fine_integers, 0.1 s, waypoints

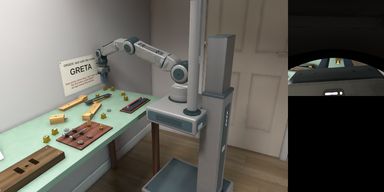R 758 -13 74, -1 -1 -100, 23 -97 1, 38. Base. Camera -496 1050 545, 59 -73 -35, -79 -62 -4
75771,-1276,7360,31129,3585,-201,3767,0,0,0

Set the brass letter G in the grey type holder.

76024,-1134,7229,31139,3586,-141,3767,18,0,-1
